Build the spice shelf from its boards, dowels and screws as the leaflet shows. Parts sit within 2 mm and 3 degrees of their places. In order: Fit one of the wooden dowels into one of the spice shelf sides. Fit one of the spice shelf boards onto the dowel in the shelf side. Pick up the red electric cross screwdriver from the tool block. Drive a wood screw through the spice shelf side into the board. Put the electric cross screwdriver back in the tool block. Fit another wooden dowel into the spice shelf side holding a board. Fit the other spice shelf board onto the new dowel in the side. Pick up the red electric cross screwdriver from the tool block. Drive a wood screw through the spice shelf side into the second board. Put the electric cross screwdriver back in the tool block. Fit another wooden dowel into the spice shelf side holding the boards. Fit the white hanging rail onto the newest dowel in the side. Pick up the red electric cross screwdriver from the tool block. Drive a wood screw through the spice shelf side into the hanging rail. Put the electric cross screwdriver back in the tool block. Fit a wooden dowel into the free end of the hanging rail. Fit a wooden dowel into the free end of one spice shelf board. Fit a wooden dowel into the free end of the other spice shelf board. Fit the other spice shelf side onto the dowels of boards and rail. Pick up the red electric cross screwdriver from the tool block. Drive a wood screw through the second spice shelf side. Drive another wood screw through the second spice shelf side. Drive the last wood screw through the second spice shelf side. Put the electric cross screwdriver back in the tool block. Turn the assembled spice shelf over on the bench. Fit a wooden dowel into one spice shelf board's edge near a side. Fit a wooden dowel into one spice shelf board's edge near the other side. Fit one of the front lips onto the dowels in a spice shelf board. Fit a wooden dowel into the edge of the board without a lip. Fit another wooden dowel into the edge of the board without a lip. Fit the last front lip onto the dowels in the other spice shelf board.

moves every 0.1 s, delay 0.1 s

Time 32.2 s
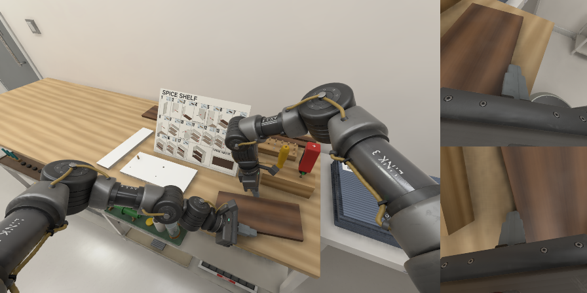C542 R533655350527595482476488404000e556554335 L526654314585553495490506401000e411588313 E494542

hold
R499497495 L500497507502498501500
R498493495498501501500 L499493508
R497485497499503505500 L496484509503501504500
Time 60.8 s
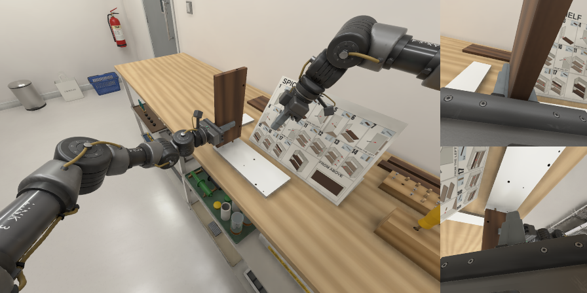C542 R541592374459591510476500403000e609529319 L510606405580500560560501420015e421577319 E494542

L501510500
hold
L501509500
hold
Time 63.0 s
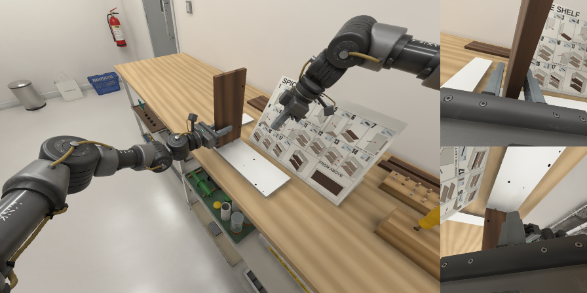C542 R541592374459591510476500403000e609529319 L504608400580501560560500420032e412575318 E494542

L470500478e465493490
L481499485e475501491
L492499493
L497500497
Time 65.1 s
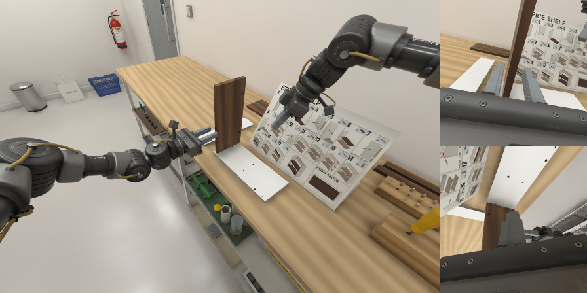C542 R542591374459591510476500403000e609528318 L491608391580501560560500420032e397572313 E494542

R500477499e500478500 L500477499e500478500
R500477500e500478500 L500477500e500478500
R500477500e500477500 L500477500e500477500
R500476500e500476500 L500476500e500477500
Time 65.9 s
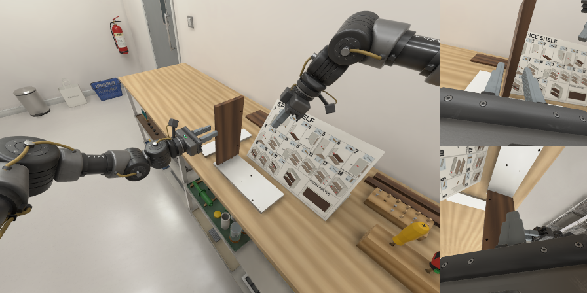C542 R542590374459591510476500403000e609526318 L491606391580501560560500420032e397570314 E494542

R499476500e500477500 L500476500e500477500
R500477500e500477500 L500477499e500477500
R500478500e500478500 L500478499e500478500
R500479499e500479500 L500479500e501479500
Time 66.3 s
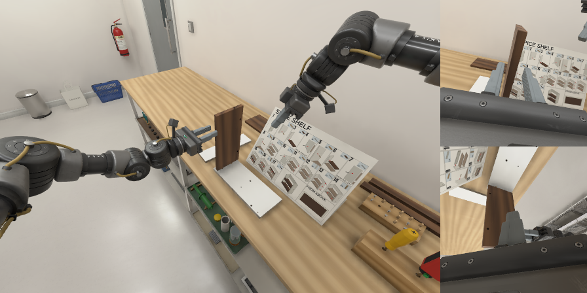C542 R542590374459591510476500403000e609526318 L491606390580501560560500420032e397570313 E494542

R500478500e500478500 L500478500e501479500
R500476500e500476500 L500476500e500476500
R500476500e500476500 L500476500e500476500
R499477499e500477500 L500477500e500477500
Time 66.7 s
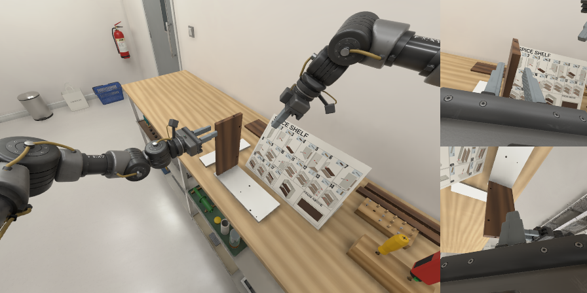C542 R542590374459591510476500403000e609527318 L491607390580501560560500420032e397572313 E494542

R500480499e500479500 L500480499e501480500
R500485500e501482501 L500485499e502483500
R500491500e501490501 L500491500
R500496500e500495500
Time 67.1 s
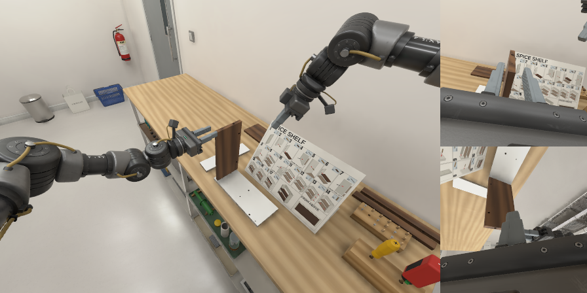C542 R542591374459591510476500403000e609528319 L491607390580501560560500420032e397572314 E494542

hold
hold
hold
hold
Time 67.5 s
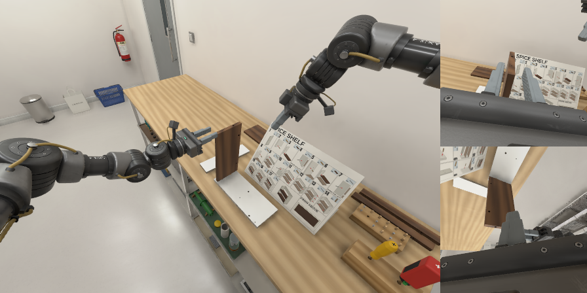C542 R542591374459591510476500403000e609528318 L491608390580501560560500420032e397573313 E494542

R495499505500503499500
R489500512499508499500
R478501522498515498500
R470502531497521497500
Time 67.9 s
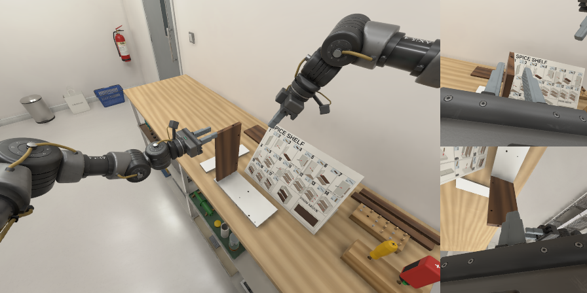C542 R537592379461591513465499406000e602528322 L491608391580501560560501420032e397573314 E494542

R464504537497524496500
R462509539498526496500
R463516538499527496500
R466521536500527497500
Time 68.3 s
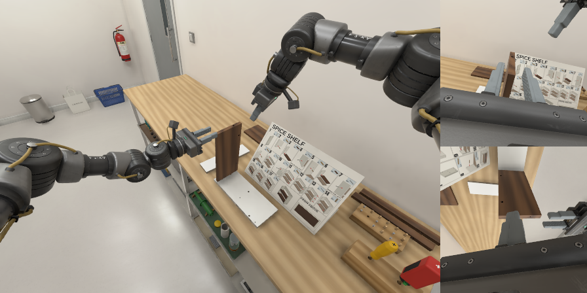C542 R525594392471594520439498421000e586528328 L491608390580501560560500420032e398573313 E494542

R471526533501527498500
R475528529501525499500
R482524521501519499500
R488517513501513499500
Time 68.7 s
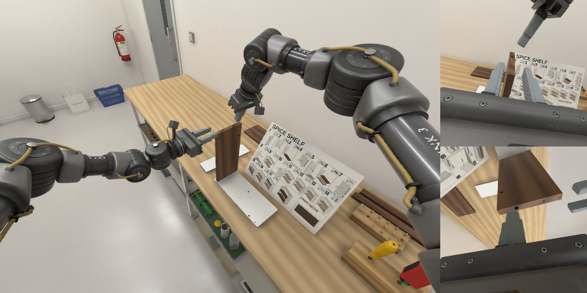C542 R512606405482594528414499449000e556537333 L491608390580501560560500420032e397573313 E494542

R495509506
R499503502
R502500501501500500500 L501499499
hold
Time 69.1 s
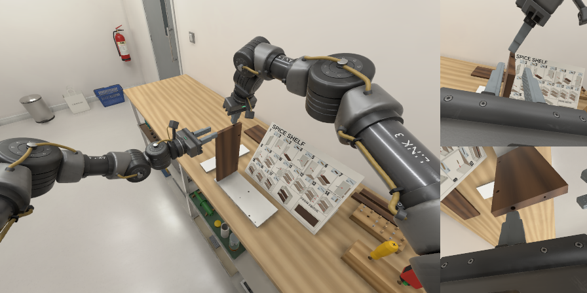C542 R511608407484594530411500454000e553539334 L491608391580501560560500420032e397573313 E494542

R500500500
R498501500
R498503500
R498506501
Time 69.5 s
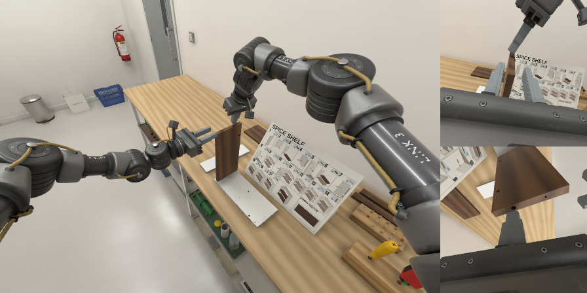C542 R511609407484594530411500454000e553539334 L491608390580501560560500420032e397572313 E494542

R499509501
R499511500
R500512500
R500515500
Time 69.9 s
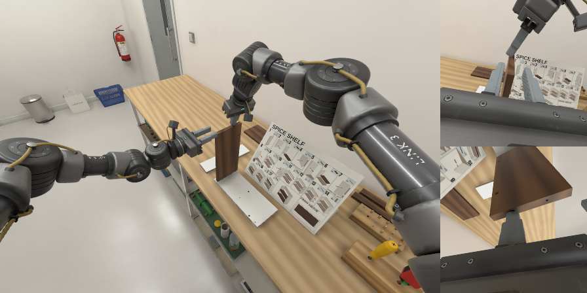C542 R510611408484594531411500454000e552541334 L491608391580501560560501420032e397573314 E494542

R500520500
R500522501
R501525501
R501525501
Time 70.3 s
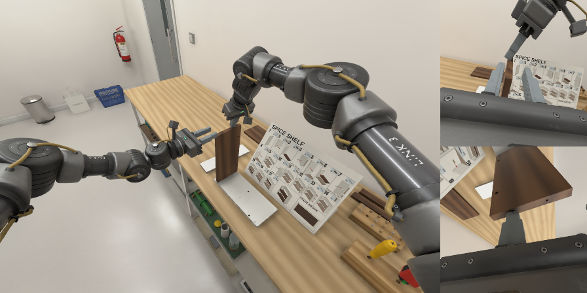C542 R510613409484593532411501454000e552543336 L491607391580501560560501420032e397573315 E494542

hold
R500523501
hold
hold
hold
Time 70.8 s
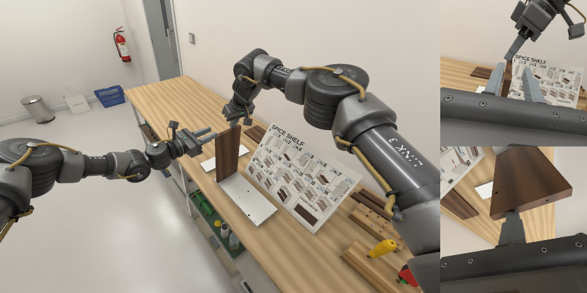C541 R510614409484593532411501454000e553544336 L491607391580501560560501420032e397573315 E494542

E492500
E469500
E436500
E404500
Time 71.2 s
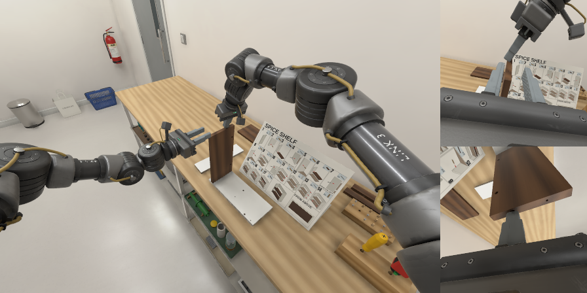C541 R497614410482593531415501448000e546544340 L480607390576501565565501424032e392573308 E490542

E384500
E379500
E393500
E421500
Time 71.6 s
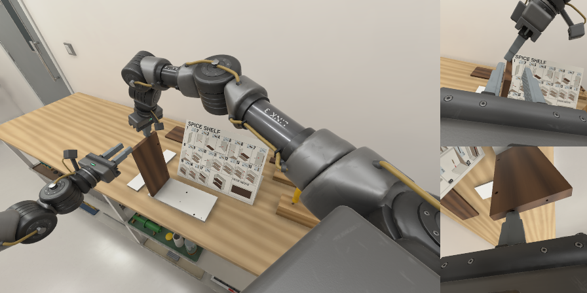C541 R405614384468593517453501412000e482544349 L400607358532501595595501468032e366573243 E459542

hold
hold
hold
hold
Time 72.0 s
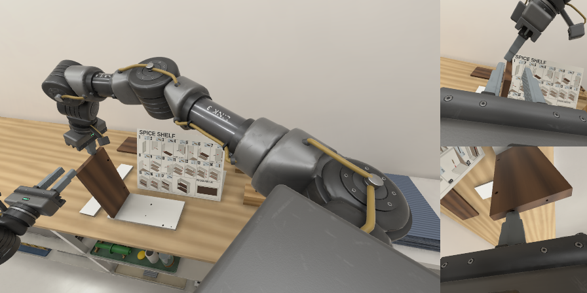C542 R383614368466593512467501405000e464544345 L381607342517501599599501483032e365573223 E451542

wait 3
R500520501 L496508496
R500516501 L495514486
R499510501e499501499 L493526469
R499503501e499496498 L492533456e492523461
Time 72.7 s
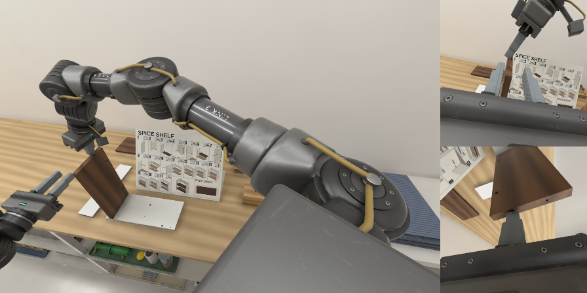C542 R382614368466593512468500405000e464544344 L381609338516501599599501484032e365574219 E451542

R499494500 L492537447
R499486499 L494534447
R500481499 L497526458e499521463
R502485500500501501500 L499517473
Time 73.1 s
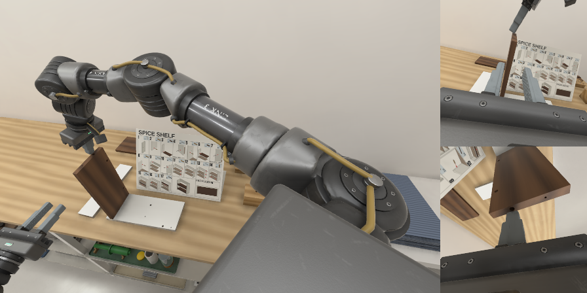C542 R383612367468594511468500405000e465541342 L379623318516501599599500484032e363582202 E451542

R502492500 L500508488
R501499501500500500500 L500504497
hold
hold
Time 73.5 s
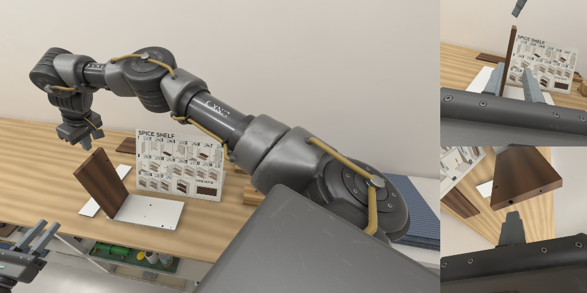C542 R383608367467594511467500406000e465539343 L378628311516501599599500484032e363586195 E451542

hold
L501499499
hold
R501500500
